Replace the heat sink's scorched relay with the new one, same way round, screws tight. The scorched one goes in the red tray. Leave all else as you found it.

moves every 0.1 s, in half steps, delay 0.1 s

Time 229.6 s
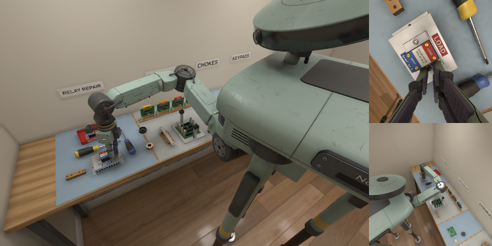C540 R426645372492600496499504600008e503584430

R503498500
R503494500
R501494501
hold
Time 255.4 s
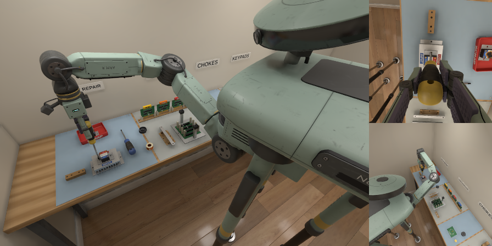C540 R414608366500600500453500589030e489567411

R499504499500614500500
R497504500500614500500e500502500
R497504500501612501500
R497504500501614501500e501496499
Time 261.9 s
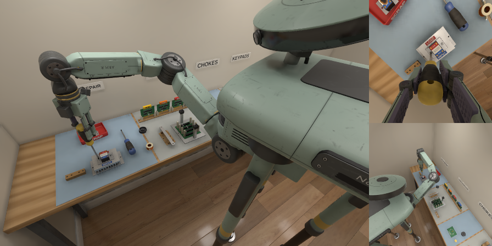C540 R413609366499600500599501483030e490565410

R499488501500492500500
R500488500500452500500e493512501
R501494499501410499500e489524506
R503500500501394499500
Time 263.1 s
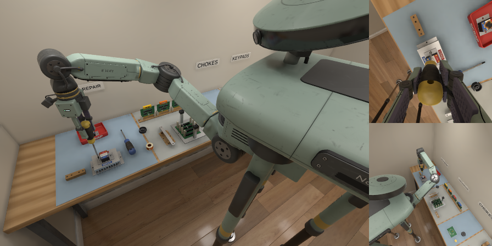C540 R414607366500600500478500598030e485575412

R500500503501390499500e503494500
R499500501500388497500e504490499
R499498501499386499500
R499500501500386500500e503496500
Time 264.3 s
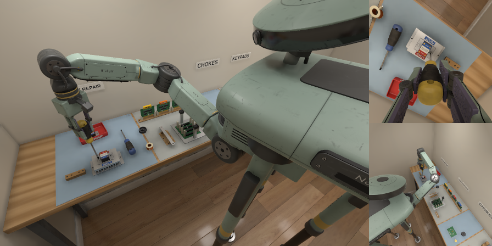C540 R413607367500600500464500407030e485575412

R499512499500484500500
R500510500500544500500
R501504501500590500500
R501504501500610500500e514474500
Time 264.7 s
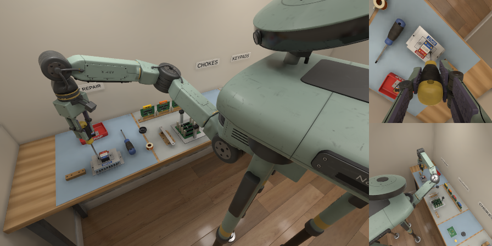C540 R413609366499600500460500408030e485576413

R501504501500614500500
R503504500500614500500e508486500
R503504500500612500500
R501504499500614500500
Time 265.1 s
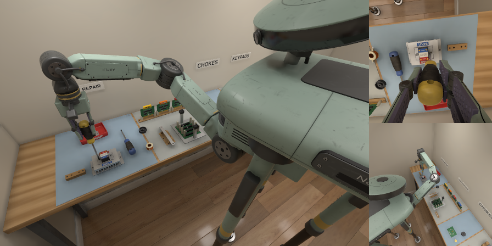C540 R413609366499600500404499470030e488571412

R501504499500612500500
R501504499500614500500e507486499
R500504500500616500500e501500501
R499504499500612500500
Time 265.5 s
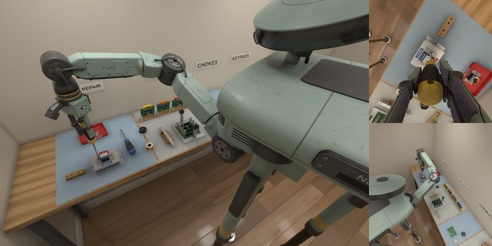C540 R414609366500600500415500553030e490567412

R499504499500612500500e497506500
R499504499501612501500
R499504499501614501500e499504501
R499504499501616501500
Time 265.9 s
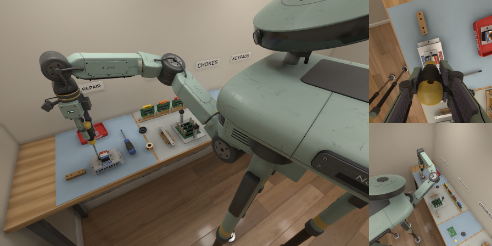C540 R414609366500600500484500599030e489567411

R497504500500612500500e504494499
R499504501500612500500e499506501
R497504500501612501500
R497504500501612501500e500494497
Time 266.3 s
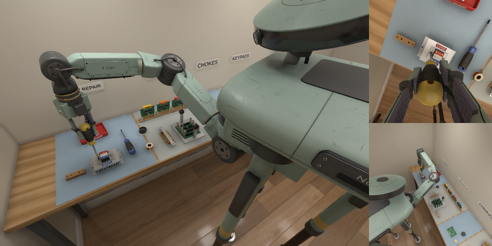C540 R414609365500600500564501577030e489567411

R497504500501614501500e494512503
R497504503500614500500
R497504503500606500500e501498499
R499504501500568500500
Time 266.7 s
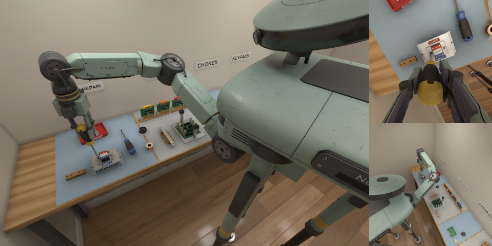C540 R413609366500600499600500502030e489566411

R499504501
hold
hold
R500496500
R500488500501492501500
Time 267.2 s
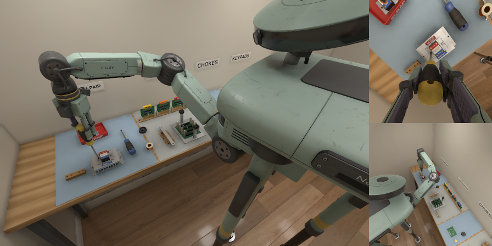C540 R413609366500600499599500483030e489566411

R501488501501454501500
R503492500501410499500
R501498499501392499500e486530506
R501500499500390500500
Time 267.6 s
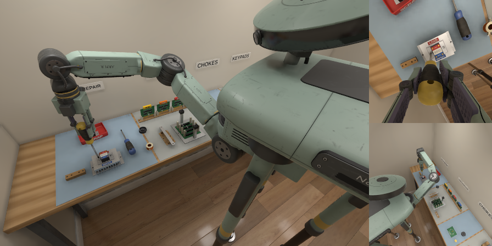C540 R413607366500600500598500519030e489567411

R503502500500390500500
R503500500501388499500
R500500500501388499500
R500500500501386499500
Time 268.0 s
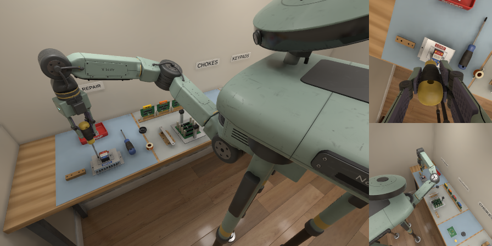C540 R414607366499600500551500586030e486573412

R501500501499390499500e503500503
R501500501499386499500
R500500503500386500500
R499502501500386500500e501498501
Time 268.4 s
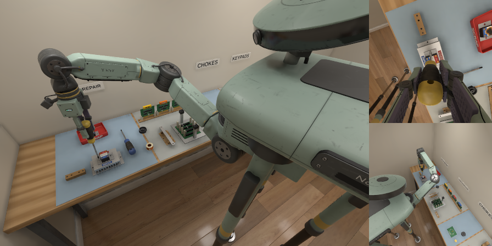C540 R414607366500600500469500595030e486575413

R500500503501388499500
R501498501501390499500e500502500
R499500501500386500500e503496500
R499500501500388500500
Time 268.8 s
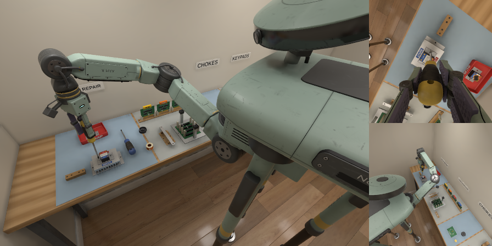C540 R414607366500600500408500538030e485576413

R499500501500388500500e497508500
R497500500501388499500e503492497
R497500500501386499500
R499498499500390500500e497504500
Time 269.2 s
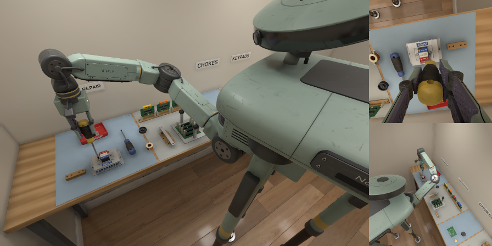C540 R413607367500600500411500454030e485575413

R499502499500388500500e503494500
R500502500500394500500
R500506500500436500500
R500512500500486500500
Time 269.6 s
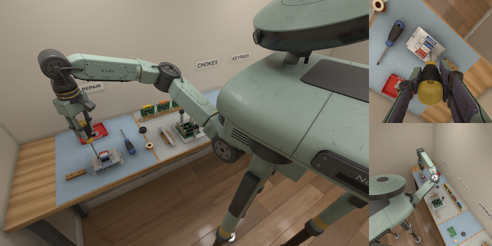C540 R413608366499600500473500404030e485576413

R500510500500544500500
R501504501500588500500
R501504501500606500500
R501504501500610500500
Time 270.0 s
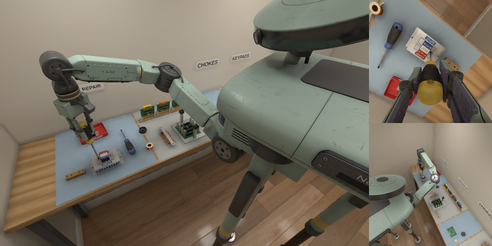C540 R413609366499600500450500413030e486575413

R501504501500612500500
R501504501500612500500e507486499
R500504500500614500500
R501506499500614500500
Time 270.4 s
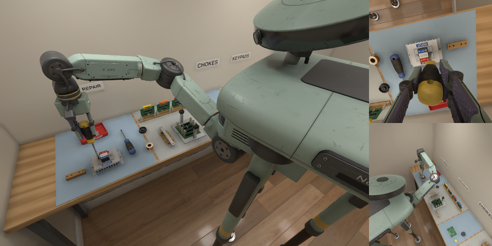C540 R414609366499600500403499478030e488571413

R501506499500614500500
R500506500500612500500e506494500
R500506500500614500500
R499506499500606500500e500500500
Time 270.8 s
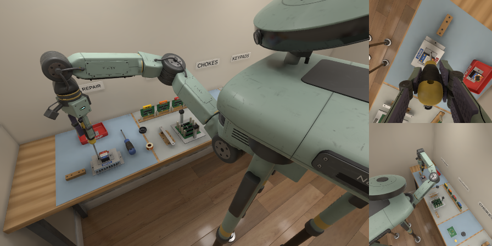C540 R414609366500600500418500558030e490567412

R500506500500568500500
R500506500500526500500
R499506501500508500500
hold
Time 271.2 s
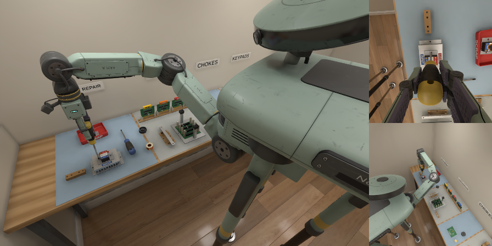C540 R414609366500600500455500590030e490567412

R499506501500510500500
R500506500500540500500
R499506499500574500500e497508503
R499506499500588500500
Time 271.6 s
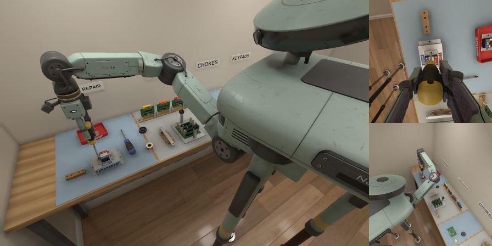C540 R414609366500600500467500594030e490566411

R497506500500584500500e501496499
R499506501500556500500
hold
R499506501500510500500
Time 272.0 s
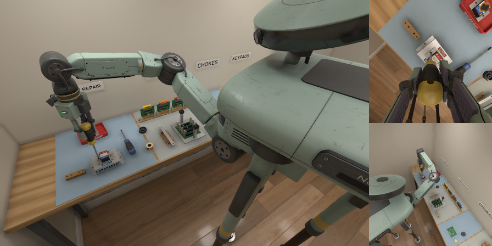C540 R414609365500600500518500598030e490566411

hold
hold
R499500501
R499494501500502500500
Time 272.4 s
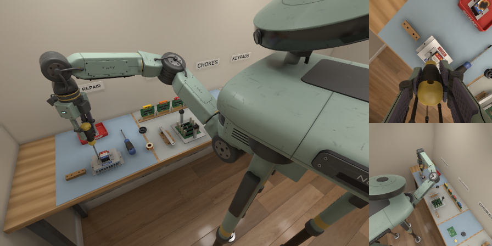C540 R414609365500600500519500598030e490566411

R499484501500482500500
R501474501501458501500
R503472500501428501500
R501476501500404500500
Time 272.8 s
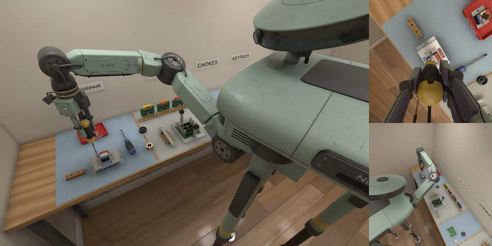C540 R414605366499600500497500600030e490566411

R506482506501392499500
R511488508501390499500
R517492511501386499500
R521498515500386497500
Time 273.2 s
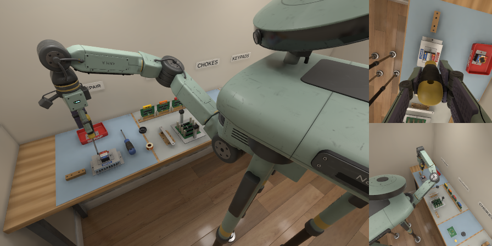C540 R416601367499600500424499566030e488569412

R523500517500388497500
R523500514499388499500e517508520
R523500514500386500500e519504518
R521502513501388499500e521496515
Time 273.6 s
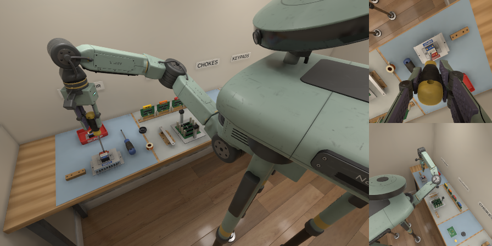C540 R420601371499600500401499486030e491573416

R517508511501386499500e517500514
R510510507501388499500e513498510
R503516503500392497500e503508506
R500518500500400497500e496516504
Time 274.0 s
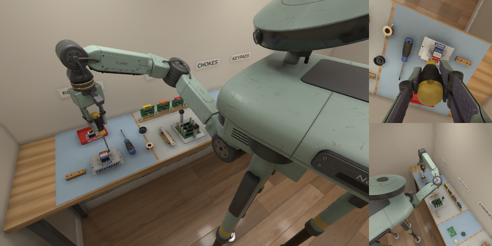C540 R424603373499600500446500416030e494573419

R499514499500424500500e503502503
R499508499500450500500e508488500
R500502500500476500500
hold
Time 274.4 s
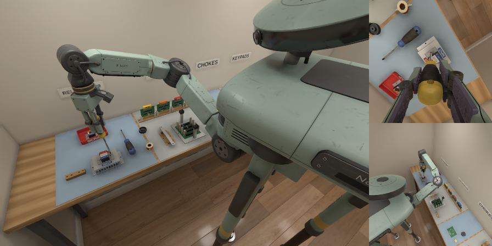C540 R424606372500600500493500400030e495573420

hold
R500500500
hold
R500504500
R500508500
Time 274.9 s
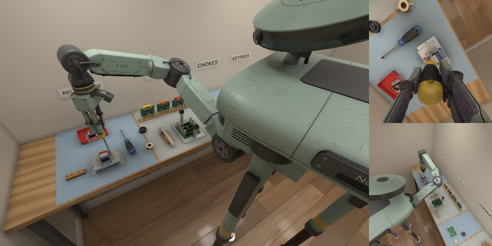C540 R423606372500600500494500400030e495573420

R500512500
R500510500500508500500
R499506501500546500500
R501504501500588500500
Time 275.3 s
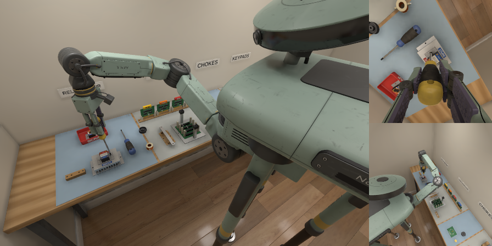C540 R423608372500600500487500401030e495574420

R501506501500608500500
R501506501500614500500
R503506500500614500500
R501506499500612500500e508488500
